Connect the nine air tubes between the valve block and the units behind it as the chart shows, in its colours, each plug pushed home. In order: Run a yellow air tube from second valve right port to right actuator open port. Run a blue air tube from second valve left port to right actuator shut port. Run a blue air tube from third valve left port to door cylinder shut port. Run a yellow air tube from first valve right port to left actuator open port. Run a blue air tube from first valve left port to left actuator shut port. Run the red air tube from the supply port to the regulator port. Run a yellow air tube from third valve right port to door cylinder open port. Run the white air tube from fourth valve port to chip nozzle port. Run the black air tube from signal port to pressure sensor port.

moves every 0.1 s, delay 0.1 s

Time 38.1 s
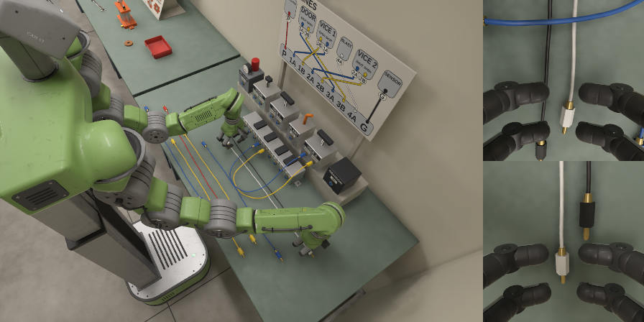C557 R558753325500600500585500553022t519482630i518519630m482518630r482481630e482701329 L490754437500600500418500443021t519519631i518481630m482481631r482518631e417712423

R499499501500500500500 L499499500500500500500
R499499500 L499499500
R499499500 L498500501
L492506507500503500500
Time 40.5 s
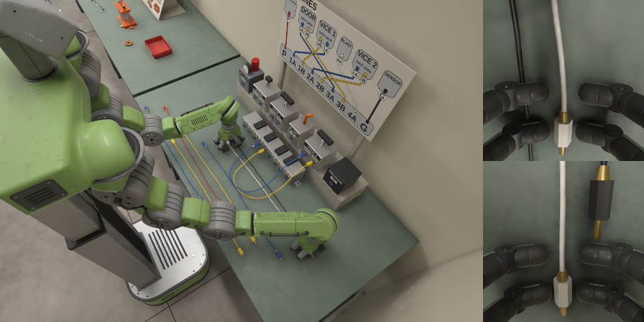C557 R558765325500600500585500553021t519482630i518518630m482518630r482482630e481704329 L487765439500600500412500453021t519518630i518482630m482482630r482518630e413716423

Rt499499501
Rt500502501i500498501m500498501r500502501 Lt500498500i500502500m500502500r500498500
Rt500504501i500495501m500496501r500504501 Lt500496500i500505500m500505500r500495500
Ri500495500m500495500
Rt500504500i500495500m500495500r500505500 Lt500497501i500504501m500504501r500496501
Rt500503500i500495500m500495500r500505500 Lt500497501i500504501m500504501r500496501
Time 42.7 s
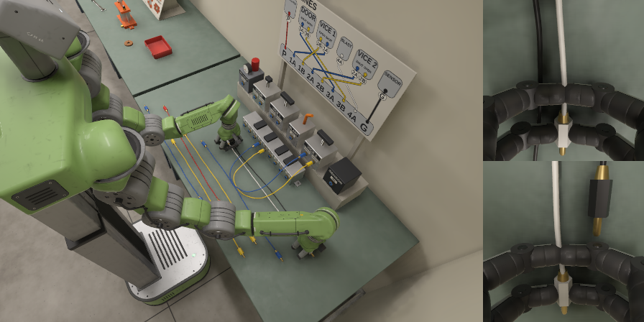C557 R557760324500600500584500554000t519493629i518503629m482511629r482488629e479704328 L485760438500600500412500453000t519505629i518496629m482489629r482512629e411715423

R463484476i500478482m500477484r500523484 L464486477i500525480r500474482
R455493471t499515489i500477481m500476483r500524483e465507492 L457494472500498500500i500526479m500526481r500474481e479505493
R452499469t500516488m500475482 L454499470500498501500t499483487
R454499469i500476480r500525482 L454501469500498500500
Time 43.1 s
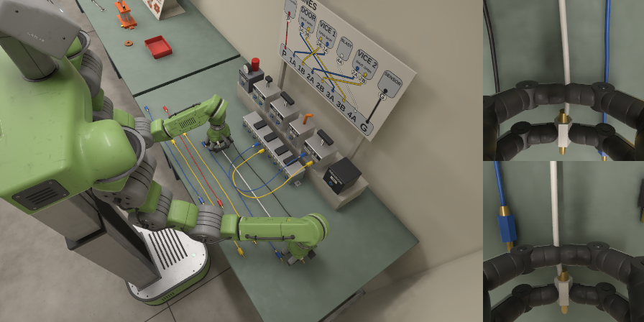C557 R542756315501600500585499553000t518493629i518503629m482511629r482488629e464708326 L472756429500600500413501451000t519505629i518496629m482488629r482512629e397719418

R454500469500501501500t500517488i500475479m500474481r500526481 L454502469499498501500
R454501470t500517487m500473480 L455503470499498501500i500526478
R459508473i500474478r500527480 L461509474499498501500
R466516478 L468517479t501483487
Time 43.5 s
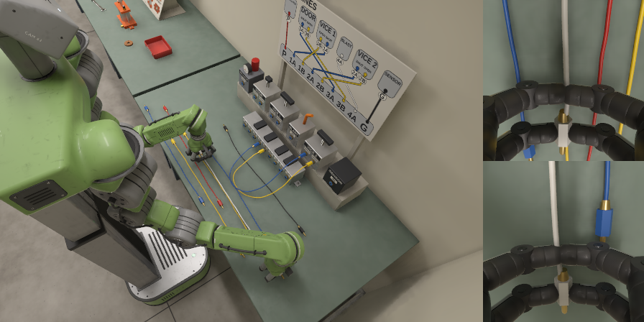C557 R524757303501600501585499552000t518494629i518503629m482511629r482488629e450711325 L454757417501600501414501449000t518505629i518496629m482488629r482512629e379721416

R480520487 L481521488500499501500
R492520495 L491520496
R499512499 L498513500
R499505500 L500505500499500500500
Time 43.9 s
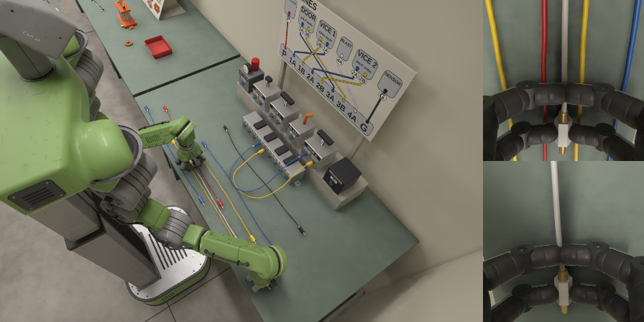C557 R517764298500600501585499552000t518494629i518503629m482511629r482488629e446713325 L447765413500600501415501448000t519505629i518496629m482488629r482512628e373723416

R499502500
hold
hold
hold
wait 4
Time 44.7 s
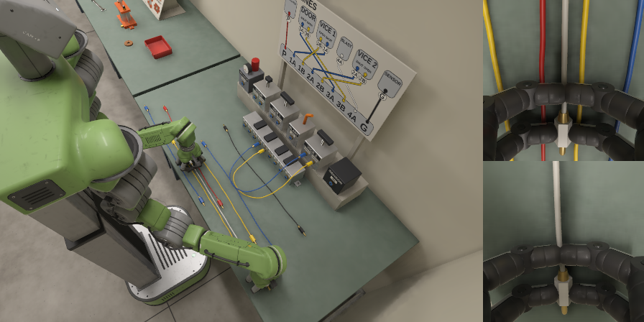C557 R517764298501600500585500552000t518494629i518503629m482511629r482488629e446713325 L447765413500600500415500448000t519505629i518496629m482488629r482512628e373723416

hold
R500502500t500515489i500477481m500475483r500525483 L499503501t499485488i500523481m500524483r500476484
R500502499t500505495i500491492m500487492r500514492 Lt500496495i500510492m500513493r500487493
Rt500493501i500508500m500501500r500499500 Lt500508500i500493500m500499500r500501500
R499502500t500488502i500515502m500507502r500493502 L500504500t500513502i500486502m500493502r500506502
R499502501t500488502i500517502m500508502r500492502 Lt500513502i500483502m500492502r500508503
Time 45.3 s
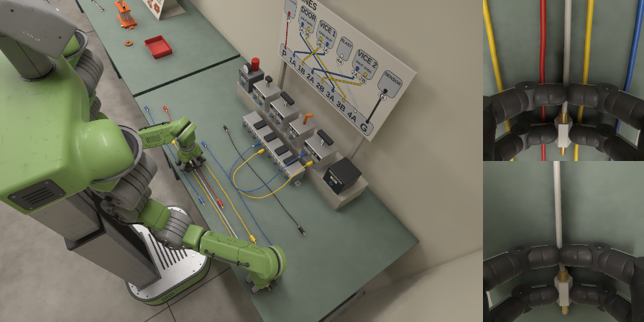C557 R517765298501600500585500552011t518485630i518512630m482515630r482485630e446713325 L447765413500600500415500448010t519514629i518488629m482486629r482513627e373723416

Rm500508502r500492502 Lt500511502i500486502m500492503r500508504
R498501502i500505501m500504501r500496501 L499503499i500490502m500493503r500508505
Ri500501501m500503501 L499502498t500505502i500493501r500508505
R498499502 L498501498i500496501r500509506
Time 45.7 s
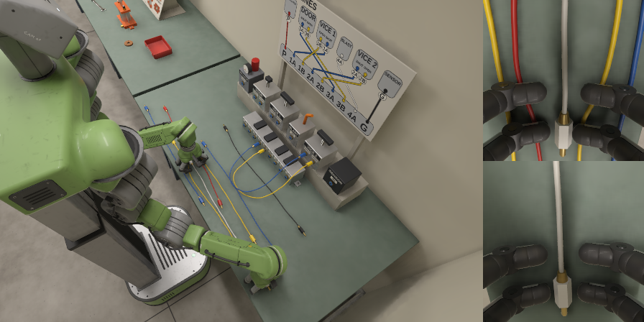C557 R517765298500600500585500552023t518480630i518519630m482519631r482481630e446713325 L447765413500600500415500448029t519521630i518477631m482480631r482516629e374723416

R499497501i500499501 L498498499m500497502
R499492500t500501500i500499500 L499486500500501500500t500498500i500500499m500499500r500504503
R499487500m500499500r500501500 L500474503500503500500t500492498i500508497m500508497r500494498
R499483501m500498500 L503470510500509499500t500487494i500515493m500516492r500484491
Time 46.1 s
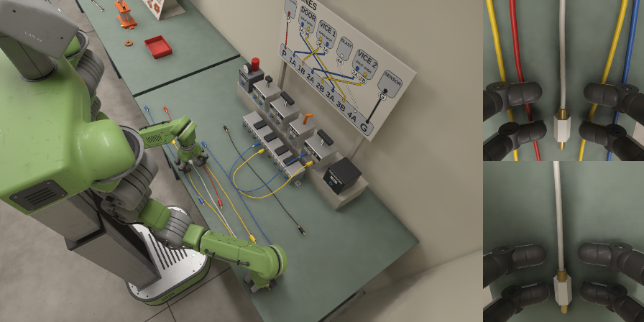C557 R517761298500600500585500552022t518481631i518519631m482520631r482480631e446713325 L448758413500600500413500451022t519518630i518479629m482482630r482517630e375722416

R501480502t500501500 L506475518500516500500t500485492i500521490m500521488r500478487
R504479507 L508484523500520500500t500503502i500499503m500496502r500505502
R507481512r500501500 L509491524500520500500
R510486518 L509496524500520500500
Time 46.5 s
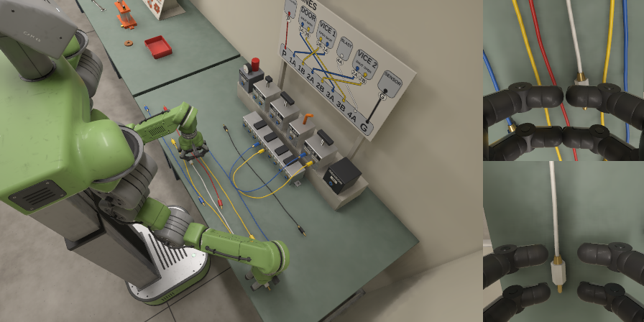C557 R519753302500600500585500552021t518482631i518519631m482519631r482481631e448710325 L451752422500600500403500476016t519516630i518484630m482485629r482515629e379717416

R512490522 L510496523501521500500r500505502
R512493524 L510496523501521500500
R513493525 L510495523501521500500
R513493525 L509494523500521500500
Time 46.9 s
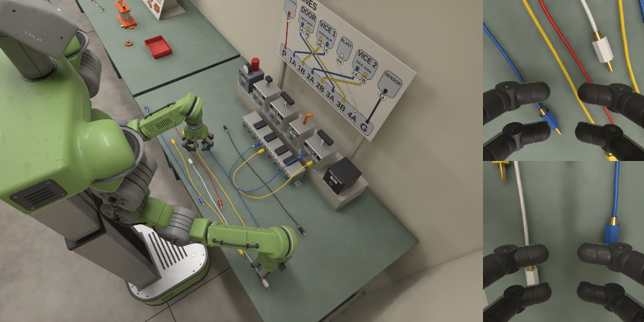C557 R524751310500600500585500552021t518482631i518519631m482519631r482482631e452708327 L455751431500600500400500502021t519518631i518482631m482482630r482518630e385714417

R513493525 L509494522500521499500
R512493526 L509494522501520499500
R512493525 L509495522501520500500
R512493525500501500500 L509494523501521500500
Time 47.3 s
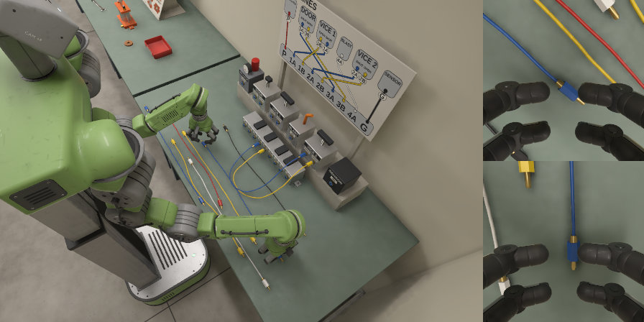C557 R530748321500600500585500552021t518482631i518519631m482519631r482482631e456707328 L460748440500600500405500531021t519518631i518482631m482482630r482518630e390711419

R513493525 L509494523500521500500
R513493525 L509494522500521499500
R513493525 L510495522500520499500
R512493525 L509495522501520500500
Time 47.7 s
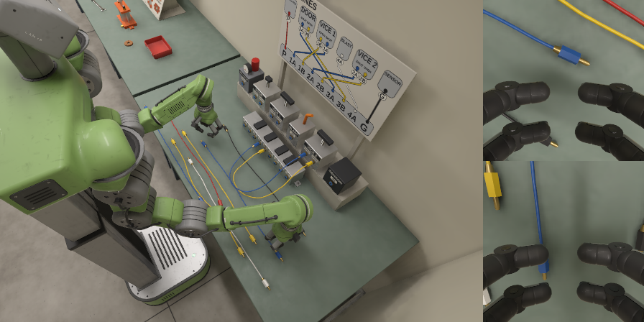C557 R536746331499600499586501551021t518482631i518519631m482519631r482482631e462705331 L464746449500600499418500557021t519518631i518482631m482482630r482518630e396707422

R512493524 L509494522501520500500
R511494522 L509494522501521500500
R509495519 L509494522500520499500
R507495516 L507495519500517499500
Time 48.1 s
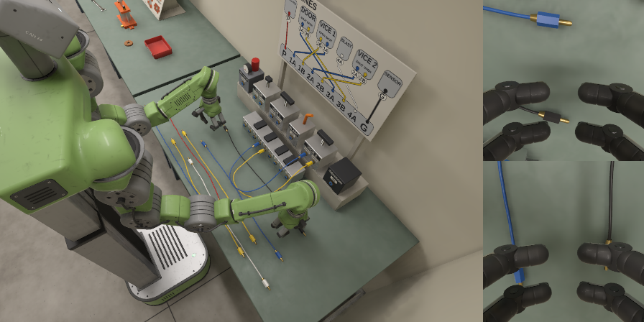C557 R541744340499600500586501551021t518482631i518519631m482519631r482482631e468704334 L469744458500600500438500579021t519518631i518482631m482482630r482518630e402704426

R506495512 L505496515501513499500
R503497507 L503497508501508500500
hold
hold
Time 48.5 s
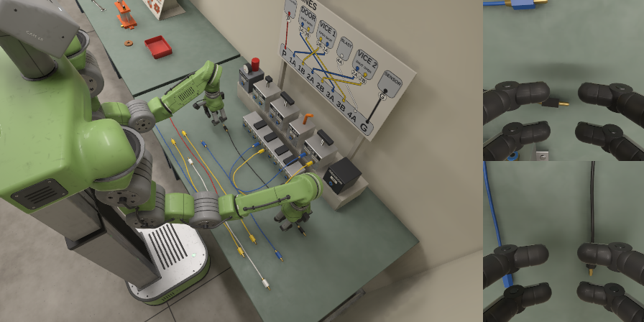C557 R543743343500600500586501551021t518482631i518519631m482519631r482482631e470703335 L471743462500600500449500586021t519518631i518482631m482482630r482518630e404702428

L498500499
hold
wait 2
R498498500
hold
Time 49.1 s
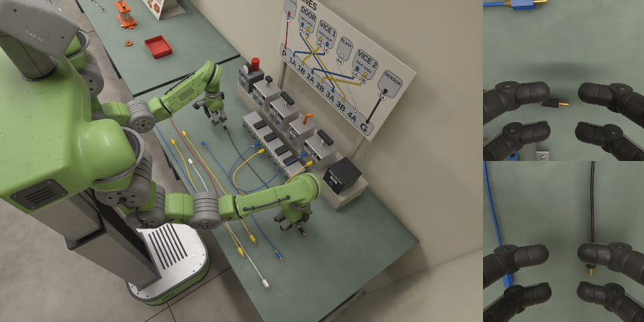C557 R543743343500600500586500551021t518482631i518519631m482519631r482482631e470703335 L470743462500600500449500586021t519518631i518482631m482482630r482518630e404702428

hold
hold
R499500500 B499500500
B491497501
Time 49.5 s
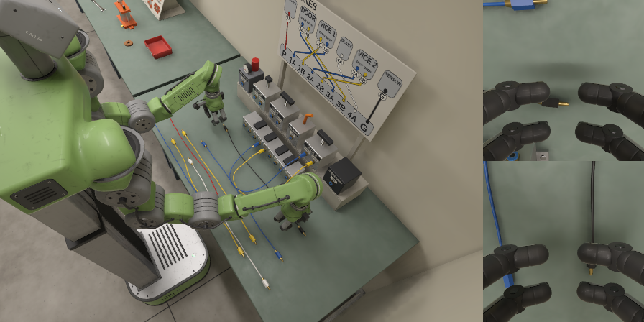C557 R543743343500600500586500551021t518482631i518519631m482519631r482482631e469703335 L470743462500600500449500586021t519518631i518482631m482482630r482518630e404702428

B476493502
B461489503
B454488503
B455488502
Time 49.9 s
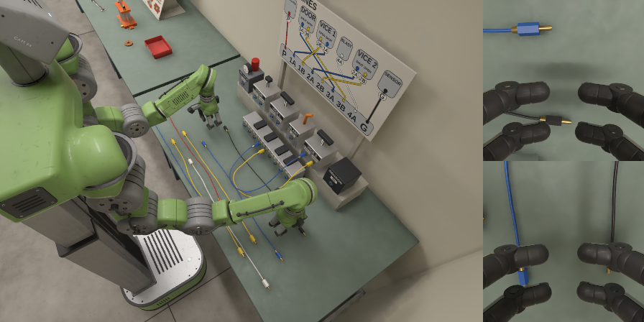C557 R531743332500600500585500552021t518482631i518519631m482519631r482482631e459703326 L458743450500600500448500585021t519518631i518482631m482482630r482518630e393702418

B466491502
R503501504500500500500 B483495501
hold
hold
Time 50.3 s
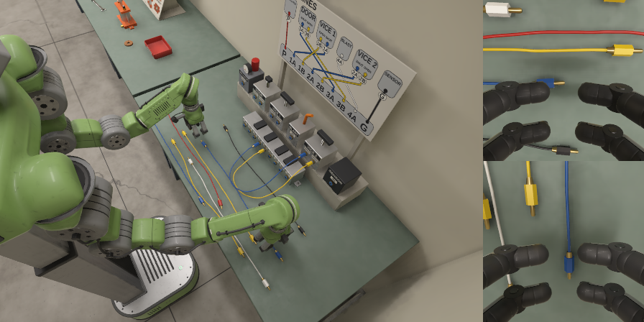C557 R526742327501600501585499552021t518482631i518519631m482519631r482482631e454703319 L452743445500600501448500585021t519518631i518482631m482482630r482518630e388702412

hold
hold
hold
hold
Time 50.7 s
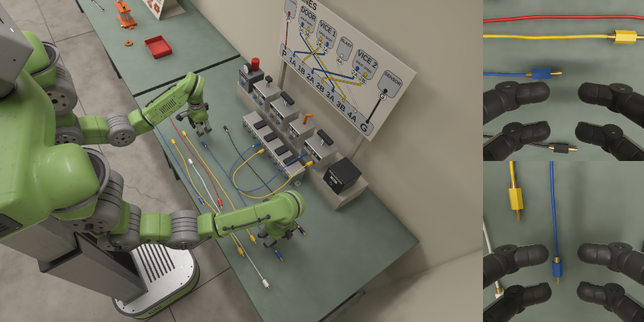C557 R527742328500600500585500552021t518482631i518519631m482519631r482482631e454703320 L453743446500600500448500585021t519518631i518482631m482482630r482518630e388702412

hold
hold
hold
R500500501
